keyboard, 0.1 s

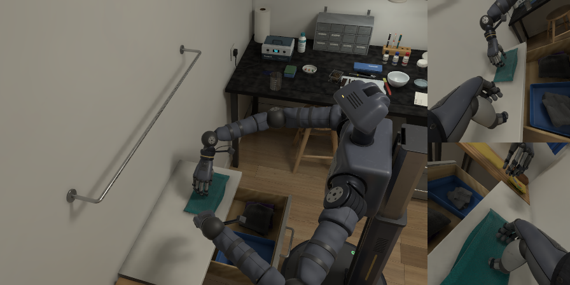R -100 1287 1106, -1 100 -2, -32 -2 -95, 49, tips 15 15 125, 22 79 126, 4 79 126, -13 80 121, -27 82 109. L -80 1200 824, -3 100 8, 28 8 -96, 35, tips 15 -22 125, 21 -71 126, 4 -72 125, -13 -72 122, -28 -74 110. Base. Camera 1458, -4 68 74, 100 6 0

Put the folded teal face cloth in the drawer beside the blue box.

R> f2
